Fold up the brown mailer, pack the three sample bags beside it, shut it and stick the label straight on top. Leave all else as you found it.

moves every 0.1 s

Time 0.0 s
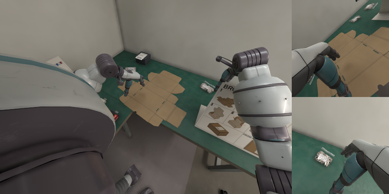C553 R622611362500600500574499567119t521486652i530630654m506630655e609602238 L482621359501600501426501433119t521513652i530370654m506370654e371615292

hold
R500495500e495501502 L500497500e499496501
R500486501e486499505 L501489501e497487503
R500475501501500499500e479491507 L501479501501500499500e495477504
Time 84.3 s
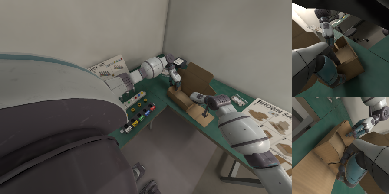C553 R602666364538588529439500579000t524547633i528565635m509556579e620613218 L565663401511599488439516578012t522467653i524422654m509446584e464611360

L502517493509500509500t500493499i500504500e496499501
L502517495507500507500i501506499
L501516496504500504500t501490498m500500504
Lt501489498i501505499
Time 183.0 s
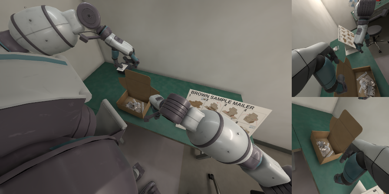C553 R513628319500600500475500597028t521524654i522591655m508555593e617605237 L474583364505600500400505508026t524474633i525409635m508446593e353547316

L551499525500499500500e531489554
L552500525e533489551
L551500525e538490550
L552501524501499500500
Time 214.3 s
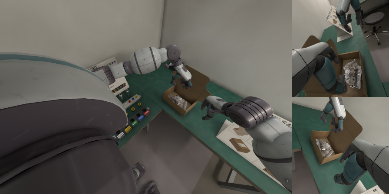C553 R586628318500600500519500598028t521524654i522591655m508555593e638593193 L562629373497600501409497541027t524475634i525408635m509446593e435600363

hold
hold
hold
Lt500502503i500496505m500500503
Lt501511513i500485515m499498522
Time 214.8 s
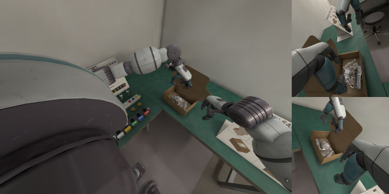C553 R586628319500600500519500598028t521524654i522591655m508555593e638593193 L562629373496600501409496541030t524476635i524406638m509446595e436600363

Lt502525519i502472518m498475548
Lt498530515i504468512m497435556
Lt499527506i505481505m498435538
Lt497515499m500454513
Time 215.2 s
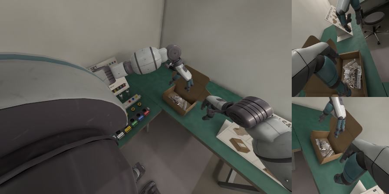C553 R586628319500600500519500598028t521524654i522591655m508555593e638593193 L562629373496600501409496541103t523506653i528372654m506393654e436600363

Li502498499m500477500
Lt498503499i501497499
Lm500493500
Ri500501500
Rt500494501i500509501m500501506
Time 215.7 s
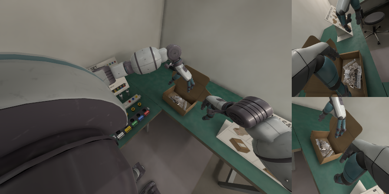C553 R586628319500600500519500598028t521524654i522591655m508555593e638593193 L562629373496600501409496541119t521514652i530370653m506370654e436600363

Rt500481502i502519502m498511535
Rt501472500i505530500m497544557
Rt501470498i506528498m497571552
Rt500479496i506519497m499565526
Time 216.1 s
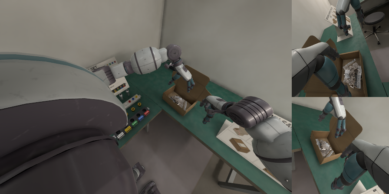C553 R586628319500600500519500598088t522498655i526621656m505592650e638593193 L562629373496600501409496541119t521514652i530370653m506370654e436600363

Ri504509498m501531505
Rm501513499
hold
hold
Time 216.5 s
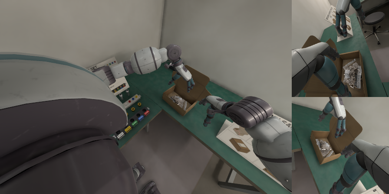C553 R586628319500600500519500598119t521487652i530629654m506629654e638593193 L562629373496600501409496541119t521514652i530370653m506370654e436600363

hold
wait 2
R501499501t500502501m500499500 L500498500500499500500t500497501i500502501
R505495504501503502500t500510502i500496501m500496500 L499491499500495499500t500491501i500508501m500504500
R509491507503506503500t500513502i500493501m500492500 L498482498500490497500t500488501i500512501m500507500
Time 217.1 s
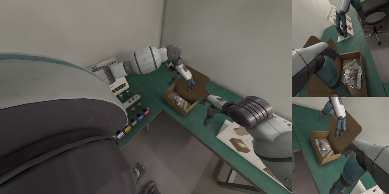C553 R587627319499600501521500598119t521489652i530628654m506629654e638593193 L562628373497600501408497538118t521511653i530373654m506371654e435600363

R511489508503508503500t500515501i500490501m500490501 L497478497500488497500t500487501i500513500m500510500
R511488508503508504500t500511500i500490500m500489500 L497478497499488497500t500489500i500510500m500511500
R511488509503508504500t500509500i500490500m500489500 L498478498500487497500t500489500i500510500m500511500
R511489509503508503500t500509500i500490500m500489500 L498479498500487497500t500489500i500510500m500511500
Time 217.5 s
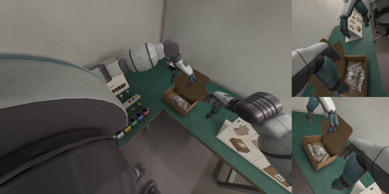C553 R591622323493600505532497595090t521505654i530615655m506616654e638593193 L561618372501600501402501521089t521495653i530388655m506384654e430597364

R511489509503508503500t500510500i500490500m500489500 L498479498500488496500t500488500i500511500m500511500
R511489509503507504500t500511500i500490500m500489500 L498478498500488496500t500488500i500511500m500511500
R511489509503507504500t500509500i500490500m500489500 L498478497500488497500t500490500i500511500m500511500
R511490509503508503500t500508500i500490500m500489500 L498478497500488497500t500491500i500511500m500511500
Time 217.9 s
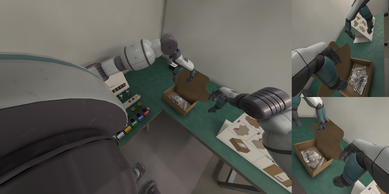C553 R596617327489599510542495590065t521517654i530603655m506602655e638593195 L560609371506600501400506503061t521482653i530402655m506397654e426595364

R511490510503508503500t500508500i500489500m500489500 L498478498500488497500t500492500i500511500m500511500
R511491510503508504500t500508500i500489500m500489500 L499478498500487497500t500492500i500512500m500512500
R511493511503508504500t500509500i500488500m500488500e500500504 L500479499500487497500t500491500i500511500m500512500
R511494511503508504500t500510500i500494500m500495500 L501481499500488497500t500491500i500505500m500511500
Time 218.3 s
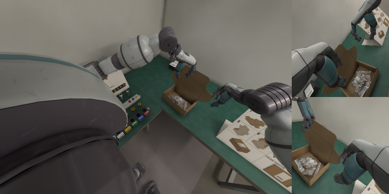C553 R600614332484597516553495585042t521527654i530589655m506589655e637594197 L560600370510599502402510484038t521472653i530416655m506412655e424593364

R511495511503507504500t500504500i500494500m500495500 L505482501500488498500t500492500i500504500m500505500
R511497511503507504500t500504500i500496500m500497500 L509485503500487498500t500497500m500504500
R512499512503508504500t500504499i500494499 L514489506500487499500t500501500i500501500m500501500
R511500513503508504500t500502500i500498500 L518492509501488499500t500496499i500504499m500503499
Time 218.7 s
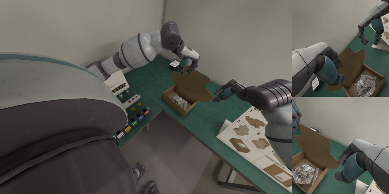C553 R604612336481596521561495579031t521532654i530583655m506584655e636595199 L562594371512599504406513469026t521466653i530420655m506418655e430594365

R511502514502507505500 L524496512501488499500t500499500i501500500m500501500
R511504514502507505500i500501500 L529499514501487500500t500497500i500502500m500501500
R511505514503507505500 L532500516501487500500t501494499i500503500m500502500
R511506514503507505500 L532501516501487500500t500500501i500499500m500501500
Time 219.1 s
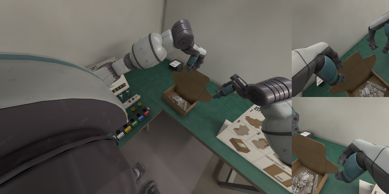C553 R609613343475593527570498571028t521534654i530582655m506583655e634598202 L574592378512599506415514450021t522463653i530422654m506420654e445598367

R511506514502508505500e496504507 L532501516501487500500t500501500m499500500
R510504513502507504500 L530501515501488500500m500499500
R506502508502504502500 L519501510501493500500
L507502503501497500500
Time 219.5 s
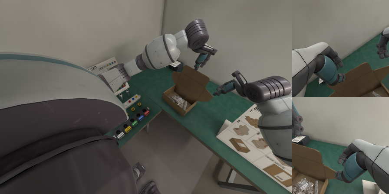C553 R613615349472591531576501564028t521533654i530582655m506583655e632600205 L586593384511599508424513437023t522464653i530420654m506420654e460599367

hold
R499498500
L499500500
hold
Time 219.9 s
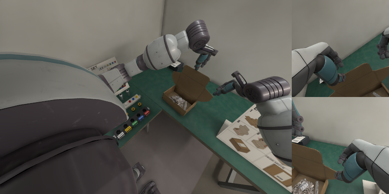C553 R613615349472591532577501564028t521533654i530582655m506583655e632600205 L586593384511599509424514436023t521464653i530420654m506420654e460600367

R501500501 L501501501
R501499501 L501501501
hold
hold
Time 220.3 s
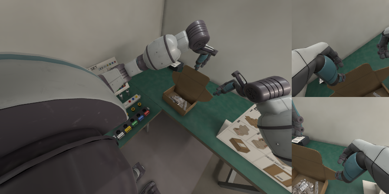C553 R613615349472591532577501564028t521533654i530582655m506583655e632600205 L586593384511599509424514437023t521464653i530420654m506420654e460600367

hold
L497511500501500499500t500497500i500503500m500503500
L494522501t500495500i500504500m500504500
L492528501501501498500i500505500m500504500
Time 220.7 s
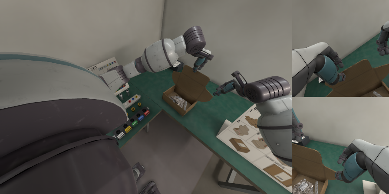C553 R613615349472591532577501564028t521533654i530582655m506583655e632600205 L585598385511599510424515437019t522462653i530422655m506422654e457602366

L493523500t500496500i500505500m500505500
L495515499501500499500t500496500i500505500m500504500
Li500505500m500505500
L501501500t500496500i500505500m500505500
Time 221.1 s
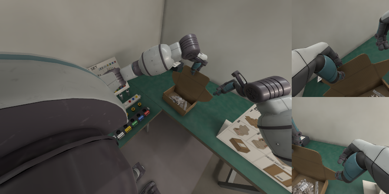C553 R613615349473591532577500564028t521533654i530582655m506583655e632600205 L583604385513598511424517437007t522456653i530429655m506428654e452604364

L500501500501500499500t500496500i500505500m500505500
L493503495505500494500t500496500i500505500m500505500
L487505491509500488500t499496500i500505500m500505500
L489508492511500485500t500496498i500504498m500501499
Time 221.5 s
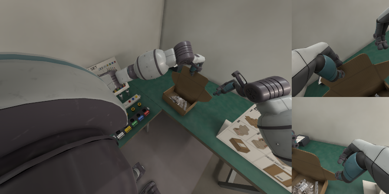C553 R613615349472591532577501564028t521533654i530582655m506583655e632600205 L581605383524595520427531439000t522453654i530433655m506433655e444607361

L495512497512500485500t502482494i499512495m500505497
L502519501512500485500t503470486i499520490m500509494
L506525504512500485500t504468485i498523489m501512494
L507533505512500485500m501512494
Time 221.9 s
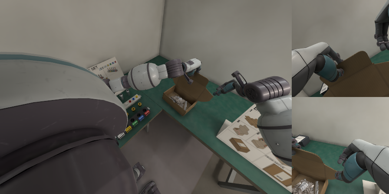C553 R613615349473591532577500564028t521533654i530582655m506583655e633600206 L582608385544582536437557447000t523446650i536431655m506430655e434616352

L508539505512500485500i493524489
L508543504512500486500t503474488
L508536504512500486500
L507531503511500487500
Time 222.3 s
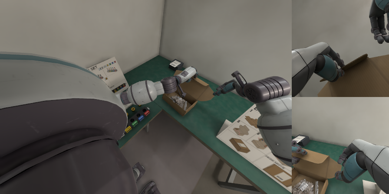C553 R613615349472591532577501564028t521533654i530582655m506583655e632600205 L585619387560563550452578460000t522450652i535431655m505430655e429633332

L506531502509500489500
L504524501505500494500
L501513498
L493496493494500506500e485484523
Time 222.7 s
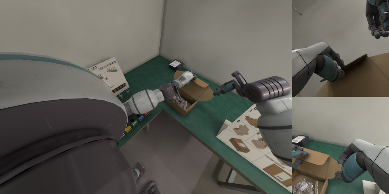C553 R613615349472591532577501564028t521533654i530582655m506583655e632600206 L586623388565553554459585466000t522450652i535430656m505429655e434645314

L485482487489500512500e475465550
L481477484487501516500e474455561
L482479484487501517500e482454556
L484482486488500516500e490457549
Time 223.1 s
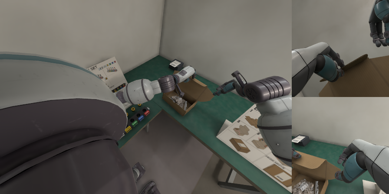C553 R613615349473591532577500564028t521533654i530582655m506583655e633600206 L578614381554572544445570454000t522450652i535431655m505431654e425631333

L485483487488500515500t503476490i495520492m501509496e496461542
L484484486490501513500t501492497i498506498m500502499
L483482488492501511500t501500500i500499500m500499500
L483482498492502510500t500501500i501499500m500498500
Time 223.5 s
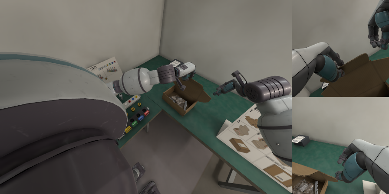C553 R613615349472591532577501564028t521533654i530582655m506583655e632600205 L570608375541585534435553446001t522452652i534431655m505430655e422618345

L483483512490504510500i501498500
L484486529488506511500t500501500i500499500m500498500
L485489544486508512500t500502499i500497499m500497500
L486490551485508511500t500507500i499493499m500494500
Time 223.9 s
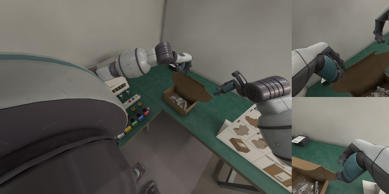C553 R613615349473591532577500564028t521533654i530582655m506583655e632600206 L564603387529594515423533445005t522453652i535428655m506427654e419600358

L486491551484508510500t499511501i498490500m500491500
L487497549483506508500t499513501i497489500m500489500
L489504547482503506500t499504501i496499500m500499500
L492516541481499502500t500503500i497500500m500499500
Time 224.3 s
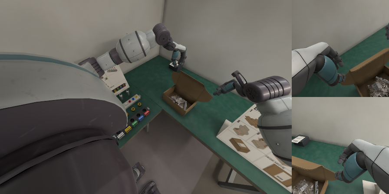C553 R613615349473591532577500564028t521533654i530582655m506583655e632600206 L558603406520597489417511446024t521464653i531419655m506419655e420588365

L495524535482495499500t500502500i498500500m500499500
L497530531483493497500m500498500
L498529526484492497500
L498520515490494498500i500499500
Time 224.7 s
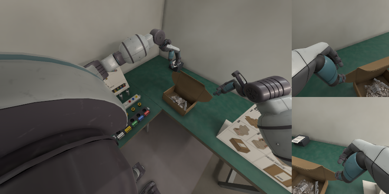C553 R613615349473591532577500564028t521533654i530582655m506583655e632600205 L557614417526591467422499437027t521466653i530418655m506418654e425593364

L499508505
hold
hold
L500501500500500500500
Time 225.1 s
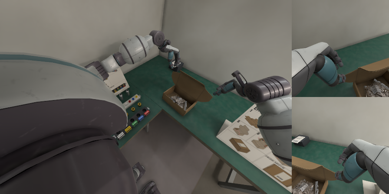C553 R613615349473591532577500564028t521533654i530582655m506583655e632600206 L556614418526591467423499436028t521466653i530418655m506418654e426594364

hold
R499505502t500505500i500497500m500496500 L502505499t500497500i500504500m500504500
R496513505t500507500i500495500m500495500 L504513494t500496500i500506500m500505500
R494520507m500495500 L506520491t500496500i500506500m500505500
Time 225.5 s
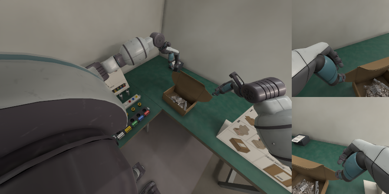C553 R612618350472591532577501564020t521538654i530578655m506579655e631601206 L557618416526591467423499436021t521463653i530422655m506422655e426595364

R493522508t500506500i500495500m500495500 L507522491t500496500i500506500m500505500
R493522508t500506500i500495500m500495500 L507521492t500497500i500506500m500505500
R493522507t500506500i500495500m500495500 L506522491t500497500i500506500m500505500
R495517506500501500500t500506500i500495500m500495500 L505517493t500496501i500507500m500505500
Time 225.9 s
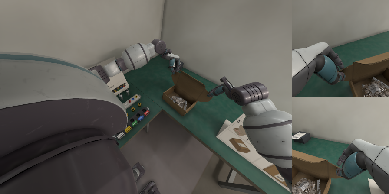C553 R609627353472591532577501564008t521545654i530573655m506573655e628606208 L560627412526591467423499436011t521460653i530429655m506428655e426599361

Rt500506499i500495500m500495500 Lt500496500i500507500m500505500
Rt500506499i500495500m500494500 Lt500495500i500506499m500505500
Rt500501500i500494500m500494500 Lt500494500i500502499m500506500
Rt500502499i500499499m500499499
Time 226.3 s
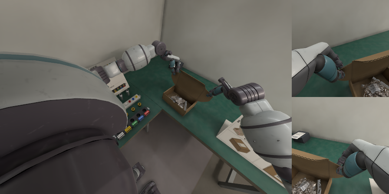C553 R609628354473591532577501564000t521547654i530568655m506568655e627607208 L561628412526591467423499436001t522455654i530433655m506434655e427600361

Rt502515494i500492496m500497497 Lt500494498i500506498m500502499
R499501499499504502500t503529488i499485493m500493496 L498501499499496501500t502482492i499516494m501505496
R497500497497510504500t504536483i499478490m500489494e497501507 L496501497498489504500t503470486i499524490m501509494
R494499495496515505500t504534484 L494500494496484506500t504467484i498525488m501510494
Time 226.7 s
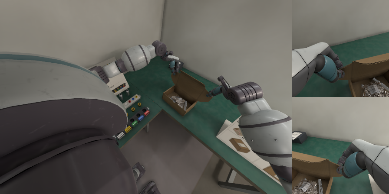C553 R608628353472590532582505556000t521550653i527567654m505569654e626607210 L560628411527591467430495429000t521453652i528436654m506435654e426600361

R492500495495517505500m501488494 L493499493496483506500t504467485i499524489m501510495
R491500495494518505500t506534484 L493500492496483506500
R490500495494518506500 L494499490495483506500m501511494
R489500497494517506500 L495499489495483507500i498522489
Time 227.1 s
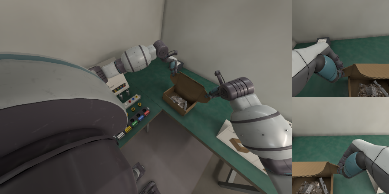C553 R604628351473590533593516533000t519549653i526566653m506569654e622610216 L557628408528590468451485414000t521453653i531437654m507434654e424599360

R489500498494517506500e490503523 L497499488495483507500
R488500499494517506500e489503524 L499499487495484507500
R488500501494517507500e486504525 L500499487495484507500
R488500501494515506500t503518493i503489496m500494497e486503524 L500499487495486507500t503482494i500512495m500506497
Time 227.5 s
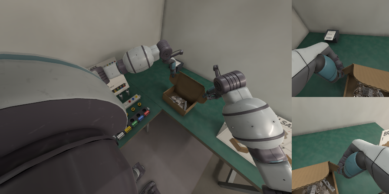C553 R601628351473590533596526507000t519549653i525566653m506568654e617612224 L556628405528591469476475406000t521454653i529436654m507435654e426600360

R489500499495511504500t500501500i500499500m500501500 L499499488497489506500t501500500i500501500m500499500
R488501499496507502500t500499500i499500500 L499500488498493505500t500501500i500500499
R487501500497503501500i499500499m500502500 L499499486i500500499m500498500
R485500503i500498499m500499500e497499510 L501499485i500502499m500501500
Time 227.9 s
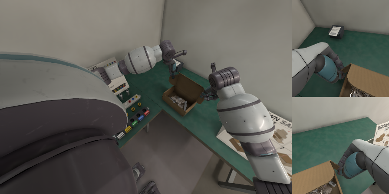C553 R596628350474591532596528497003t519547653i525570654m506570654e613613230 L555628401527591469486472405003t520456653i530432655m507433654e428601361

R485499505i501498499m500501500e501495508 L502499485i500503499m500501500
R486499505500498500500t500498499i500499499m500503500e501494506 L503499485500502500500t500503499i500501498m500496500
R487500505501496499500t500493499i501504499m500507500e500496504 L502499485501504499500t500507499i500492499m500491500
R487501503502494498500t500496499i502499498m500503500 L501501485501506498500t499502499i500500497m500495500
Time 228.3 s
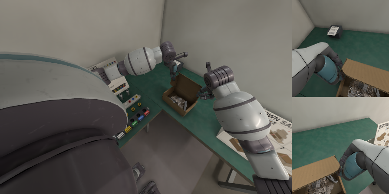C553 R591628352475592531596527499012t520543653i525575654m506574654e613612232 L555628395526592470483474405014t521461653i530424655m507428654e427602360

R486502501503492497500t500494500i503501499m500505500 L500502486502508496500t500504500i500498498m499495501
R496496492503493497500t501495500i503501499 L493496498502508496500t500503500i500500498m499496500
R513486478t501492500i504503499m500506500 L481486517t499507500i500497498m499492500
R523481472502495499500t501491500i505507499m500508500e521492468 L477481528500506498500t499509500i500494498m499490500
